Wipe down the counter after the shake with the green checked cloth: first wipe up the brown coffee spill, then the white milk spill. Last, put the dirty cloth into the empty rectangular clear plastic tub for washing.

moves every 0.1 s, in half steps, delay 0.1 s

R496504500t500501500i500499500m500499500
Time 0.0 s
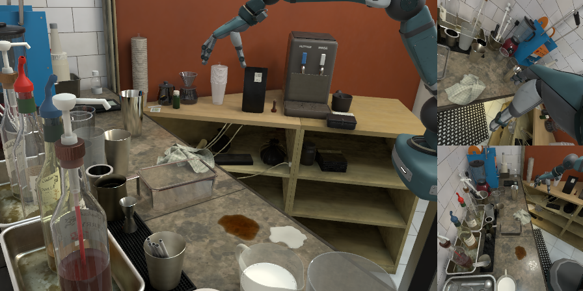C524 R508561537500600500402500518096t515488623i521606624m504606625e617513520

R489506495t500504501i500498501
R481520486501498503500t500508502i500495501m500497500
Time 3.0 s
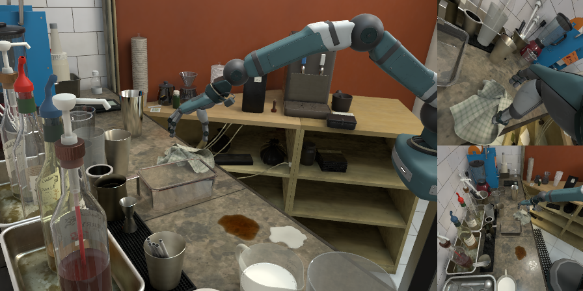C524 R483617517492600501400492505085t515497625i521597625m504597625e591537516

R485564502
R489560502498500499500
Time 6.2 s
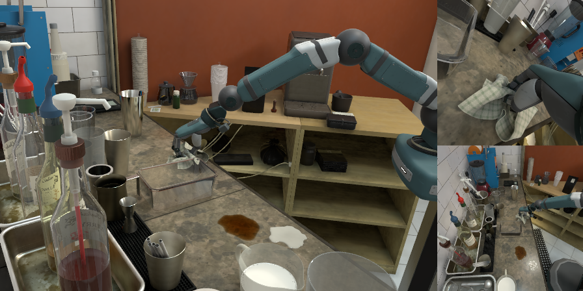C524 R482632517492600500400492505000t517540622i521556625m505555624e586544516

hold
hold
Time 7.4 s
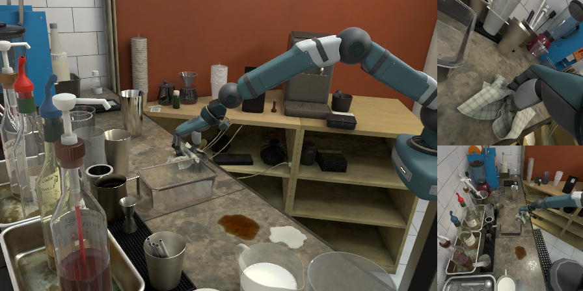C524 R482627516493600500400493505000t516540622i520556626m504554624e587542516

R498416496i498471485
R499404494t504535480
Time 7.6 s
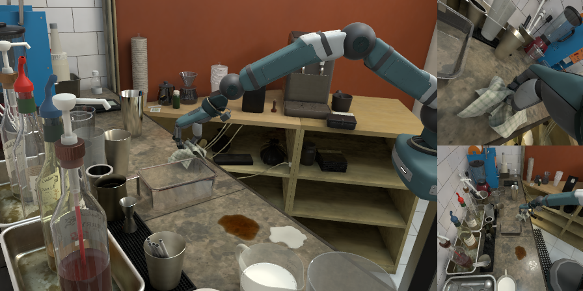C524 R482619516492600500400492505000t517541623i521556626m505555625e590538515

R502396494t504535480m500486493
R502394494501498498500
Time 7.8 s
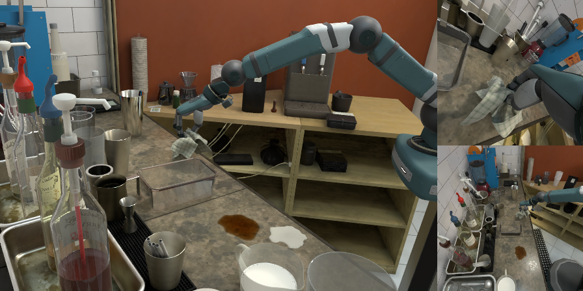C524 R483608515492600500400492504000t517540623i522556626m505555625e593533515

R504396486501496498500
R512404474500494500500t504536479i497470484
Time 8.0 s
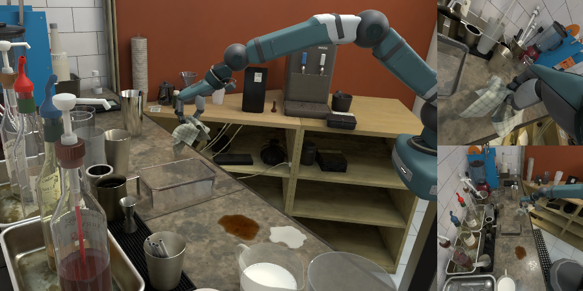C524 R484597513493600500400493503000t517540623i522556626m504554625e596530514

R523414460500492500500
R534426446498490499500
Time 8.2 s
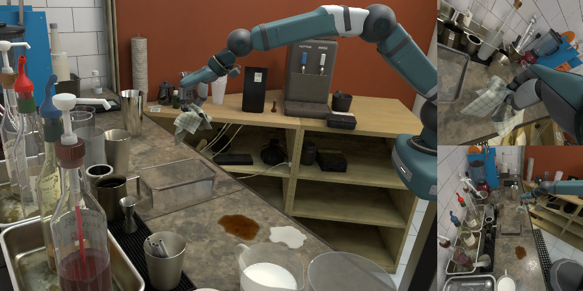C524 R487587509492600500400492500000t517540623i521556626m504554625e600525512

R544448433498488499500
R550470425498486499500
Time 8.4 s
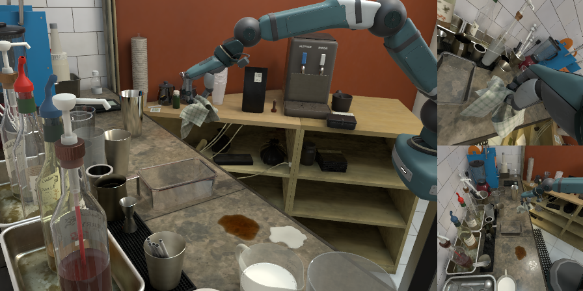C524 R492581501492600500400492497000t517540623i521556626m504554625e605521510

R552488422499484497500
R552498422499482497500
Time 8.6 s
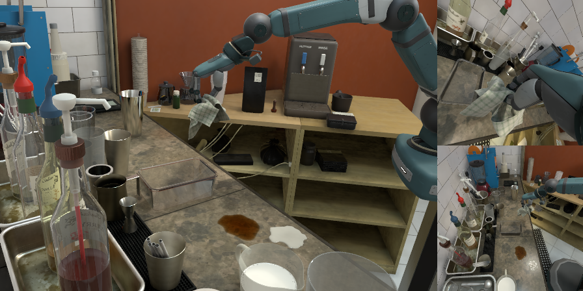C524 R498579492492600500401492491000t517540623i521556626m504554625e610517508

R552506422498482499500
R554508423498482499500
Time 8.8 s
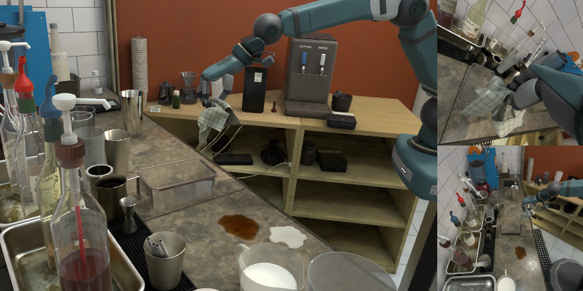C524 R504580483492600500401492485000t517540623i521556626m504554625e615514505

R554512423498482499500
R550518425498482499500
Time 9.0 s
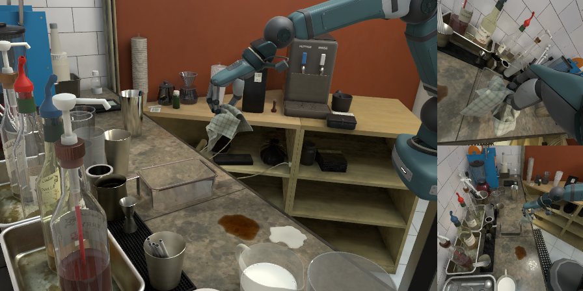C524 R511581474492600499402492479000t517540623i521556626m504554625e619512503

R545528432499482497500
R541536438499482497500
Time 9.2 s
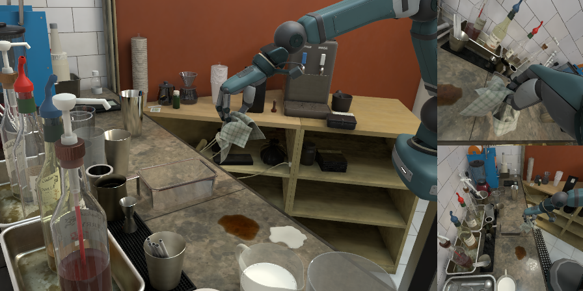C524 R517583465493600499404492473000t517540623i521556626m504554625e621511501

R533536452498486499500
R521530466497490498500
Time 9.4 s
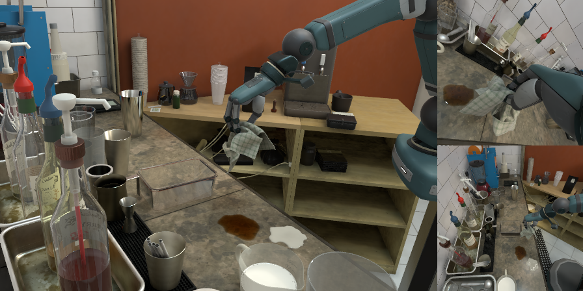C524 R521587459493600499405493468000t517540623i521556626m504554625e623510500

R509520486497494498500
R495510504498496499500
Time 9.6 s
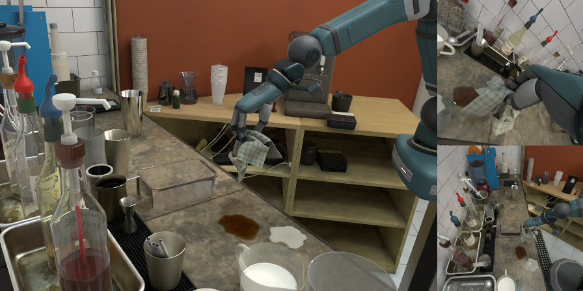C524 R524589455493600498406493467000t518540623i521556626m504554625e623510499

R489502514
R488500516498498499500
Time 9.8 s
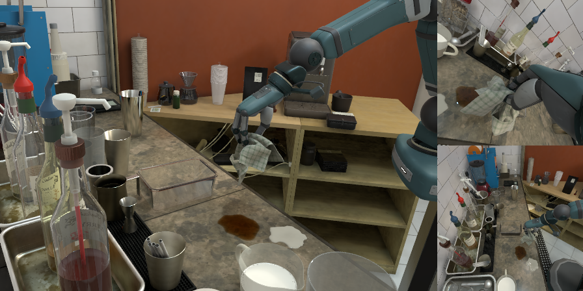C524 R524589455493600498406493466000t518540623i521556626m504554625e623510498

R489502517
hold
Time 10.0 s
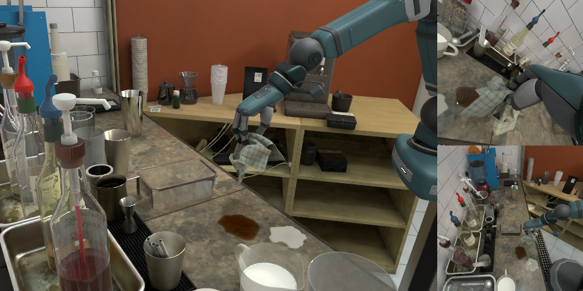C524 R524589455493600498406493466000t518540623i521556626m504554625e623510498

hold
hold
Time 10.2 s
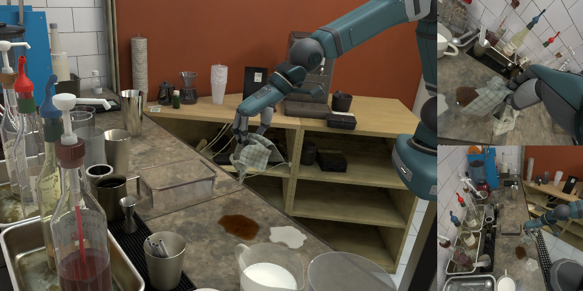C524 R524589455493600498406493466000t518540623i521556626m504554625e623510498

hold
hold
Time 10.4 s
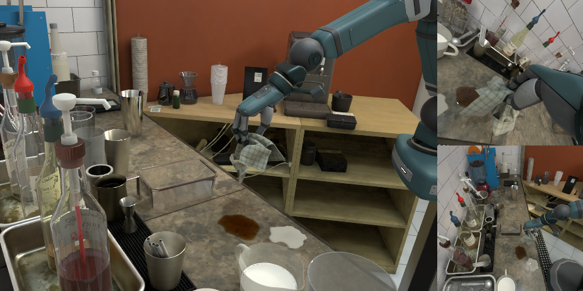C524 R524589455493600498406493466000t518540623i521556626m504554625e623510498

hold
hold
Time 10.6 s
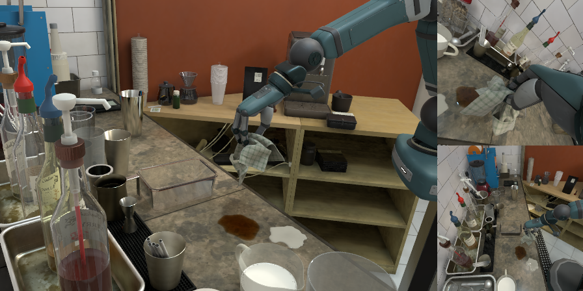C524 R524589455493600498406493466000t518540623i521556626m504554625e623510498

hold
hold
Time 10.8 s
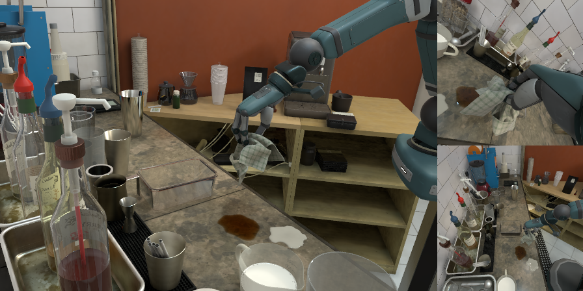C524 R524589455493600498406493466000t518540623i521556626m504554625e623510498

R488526516
R486552515
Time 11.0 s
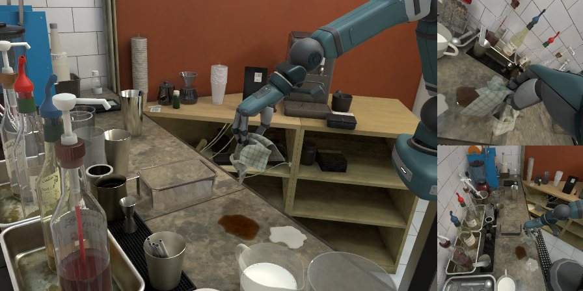C524 R524591455493600498406493466000t518540623i521556626m504554625e623510498

R485574512
R488586511498496499500
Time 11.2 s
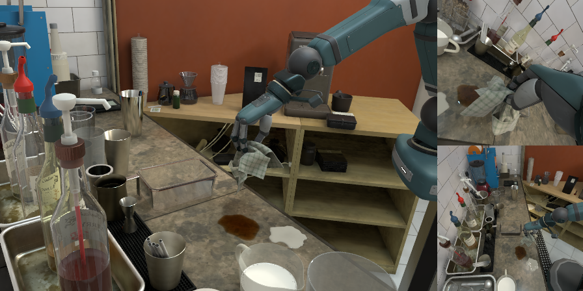C524 R523598454493600498406493466000t518540623i521556626m504554625e620512497

R488590511
R488590511
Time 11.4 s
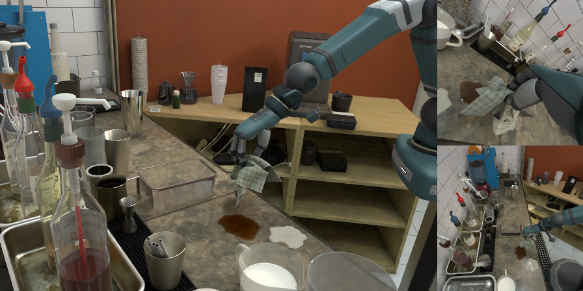C524 R523607453493600498406493465000t518540623i521556626m504554625e616515495

R488590511
R488588511
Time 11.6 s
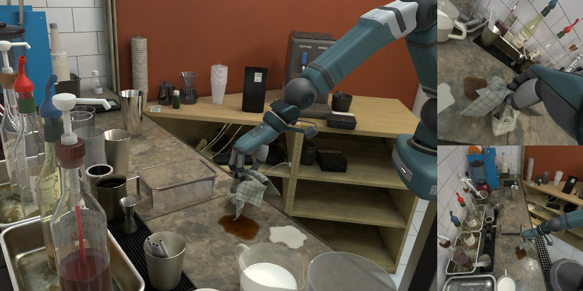C524 R523617453493600498406493465000t518540623i521556626m504554625e612518494

R488578511
R486564510498496499500
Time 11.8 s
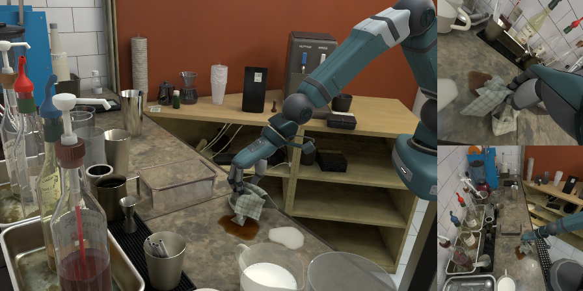C524 R523625452493600498407493465000t518540623i521556626m504554625e609521492

R483550504
R480538494498494499500
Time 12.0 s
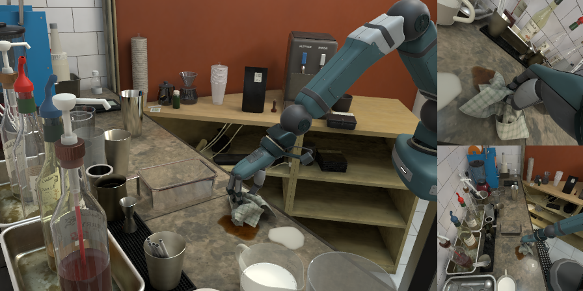C524 R523630451493600498407493464000t518540623i521556626m504554625e606524491

R478524479498492499500
R474512467498490499500
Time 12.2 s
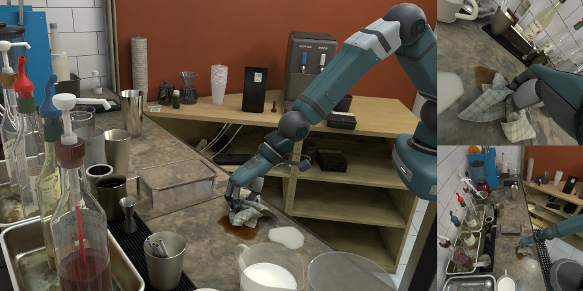C524 R522631448493600498408493463000t517540623i521556626m504553625e604526489

R470514457498490499500
R467512455498490499500
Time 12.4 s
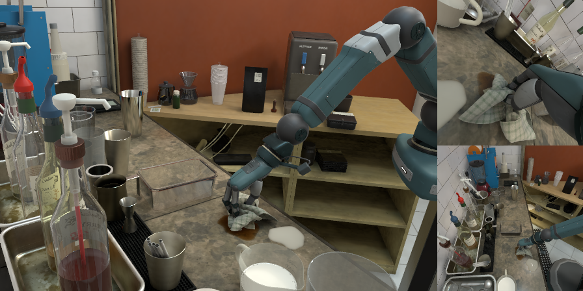C524 R520632442493600498409493460000t517540623i521556626m504553625e603528487

R468512456498490499500
R468512456498490499500
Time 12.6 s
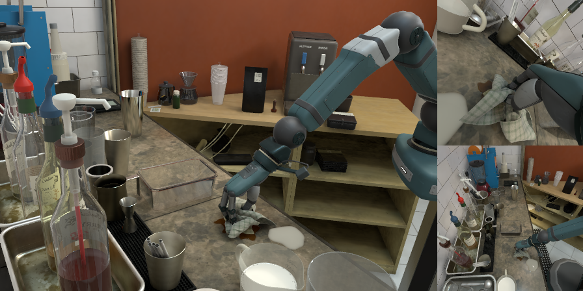C524 R518632436493600498410493457000t518540623i521556626m504553625e602531484

R466510457499492497500
R457510463499494497500
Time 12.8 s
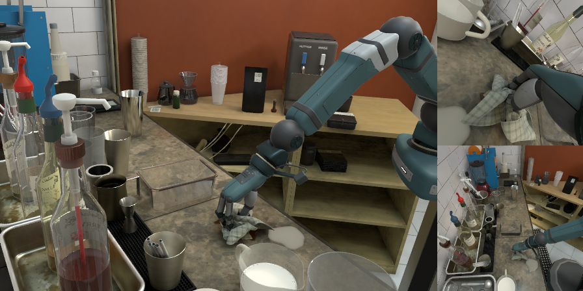C524 R516632430493600498411493455000t518540623i521556626m504553625e600534481

R446512487498498499500
R440512517498502499500
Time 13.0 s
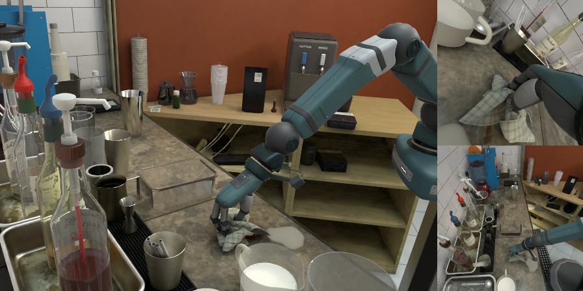C524 R512632427493600498411493454000t518540623i521556626m504553625e598537480

R448512548498506499500
R463512566498506499500
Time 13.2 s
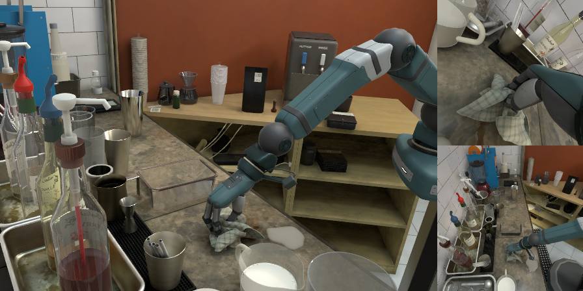C524 R508632429493600497410493456000t518540623i521556626m504553625e597539480

R483512576498508499500
R496508578498506499500
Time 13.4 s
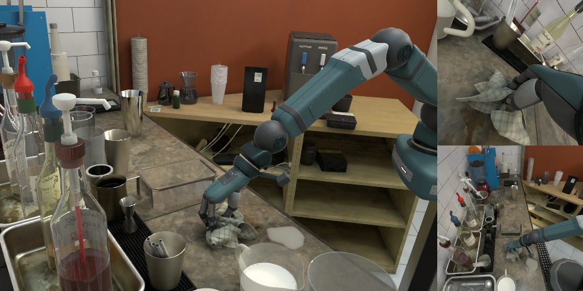C524 R507632434493600497409492459000t518540623i521556626m504553625e597538483

R504508580499506497500
R506508580499506497500
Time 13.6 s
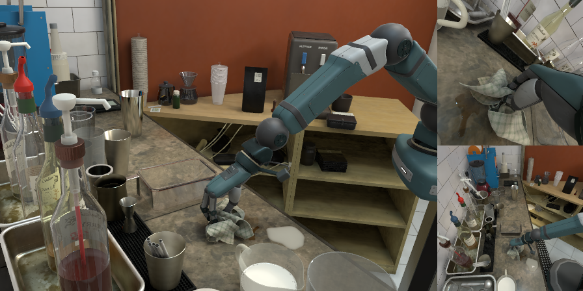C524 R509632440493600498408492462000t518540623i521556626m504553625e598535485

R516508572498506499500
R529508559
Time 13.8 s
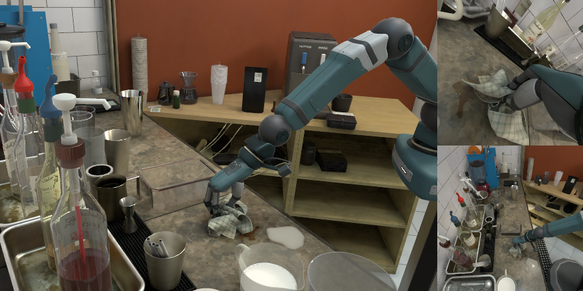C524 R511632446492600498407492464000t518540623i521556626m504553625e599532488

R541508540499498497500
R545508522500494496500
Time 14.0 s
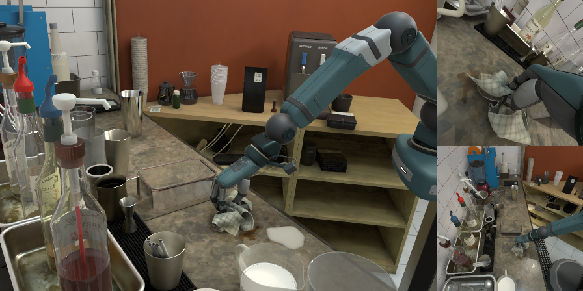C524 R516632449492600498407492464000t518540623i521556626m504553625e602528489

R545508504499492497500
R540508492499490497500
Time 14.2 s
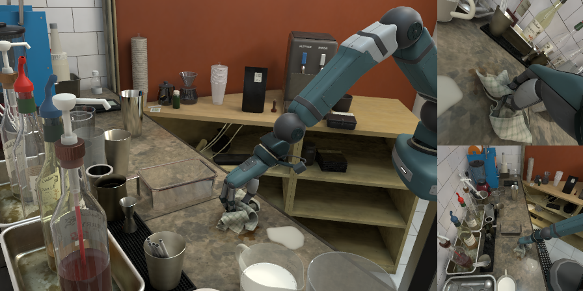C524 R522632448492600498408492462000t518540623i521556626m504553625e604526489

R520508475499490497500
R497508463499490497500
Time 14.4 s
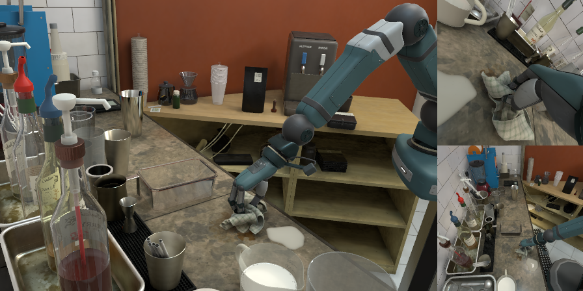C524 R525632444492600498409492459000t518540623i521556626m504553625e606525488

R482508458499490497500
R474508455499490497500
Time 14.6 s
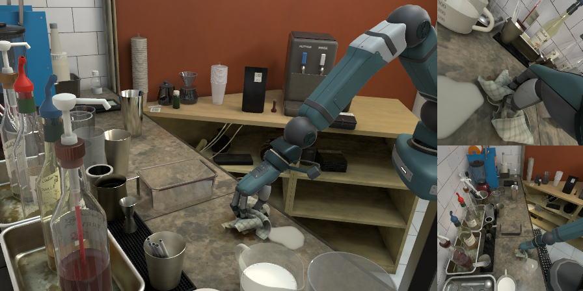C524 R525632438493600498410493457000t518540623i521556626m504553625e605526485

R472508454499490497500
R469508455498490499500
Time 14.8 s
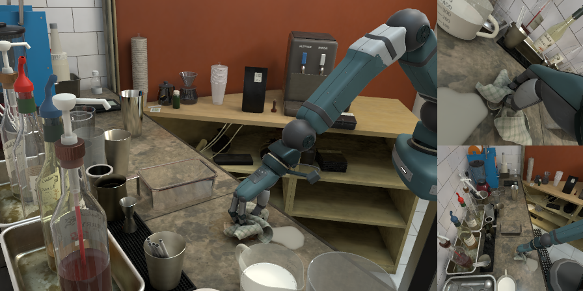C524 R523632432493600498412493454000t518540623i521556626m504553625e604529482

R461508461
R449508475
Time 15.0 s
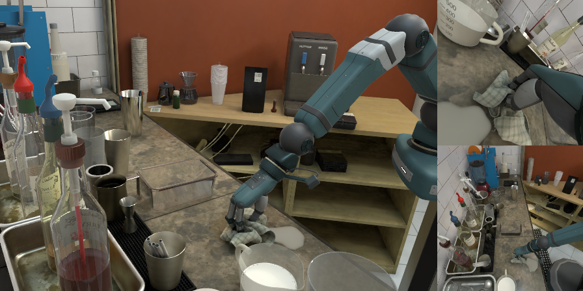C524 R521632426493600497413493452000t518540623i521556626m504553625e603532480

R441508500498500499500
R439508525498504499500
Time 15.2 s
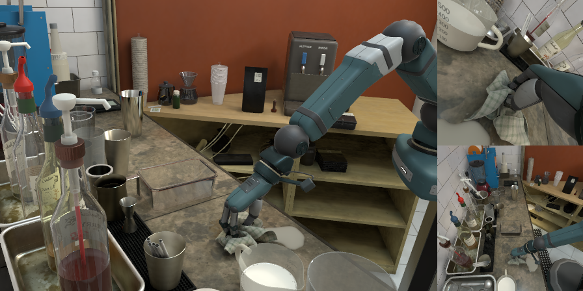C524 R517632424493600497413493452000t518540623i521556626m504553625e601535479

R458508552498506499500
R481508568498506499500
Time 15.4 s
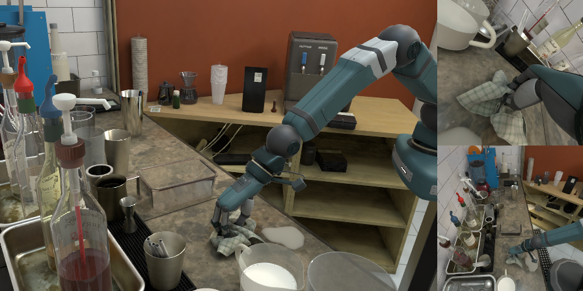C524 R513632427493600497411493454000t518540623i521556626m504553625e599536480

R499508577498506499500
R505508579499506497500
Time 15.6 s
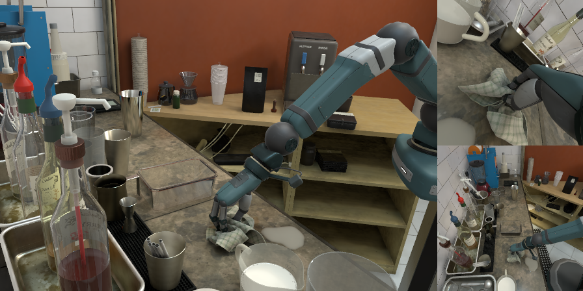C524 R514632433493600497410492457000t518540623i521556626m504553625e600534482

R508508578499506497500
R509506576499506497500
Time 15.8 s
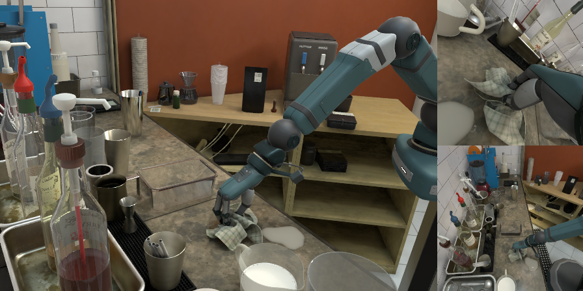C524 R516632438493600497409492459000t518540623i521556626m504553625e601531485

R510498575499506497500
R507486568499506497500
